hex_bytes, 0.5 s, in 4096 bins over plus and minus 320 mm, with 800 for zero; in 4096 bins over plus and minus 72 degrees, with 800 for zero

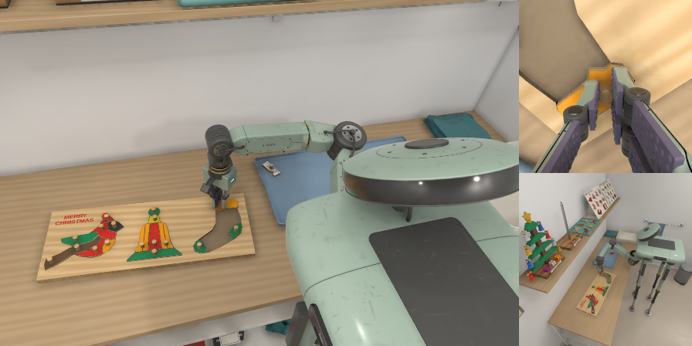R -67 940 788, 0 100 0, -88 0 47, 11. Base. Camera 976, 4 72 70, 100 -6 0

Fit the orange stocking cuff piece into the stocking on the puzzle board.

800800800800800800C96800800800
